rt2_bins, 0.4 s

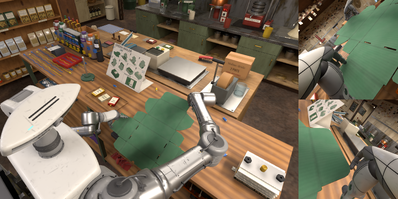R 854 -58 127, 14 15 -98, 67 71 21, 29, tips 14 19 122, 16 82 124, 7 47 81, -11 43 72. L 503 272 25, 43 1 -90, -85 35 -40, 74, tips 9 10 132, 16 -113 134, 7 -47 80, -11 -43 71. Base. Camera 1 -405 935, 58 48 -65, 64 -77 0

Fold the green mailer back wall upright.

0 109 129 127 126 129 128 182 128 128 128 128 128 128 128 128 128 128 128 128 129 128 126 128 141 128 109 128 128 128 128 128 128 128 128 128 128 128 128 128 128 128
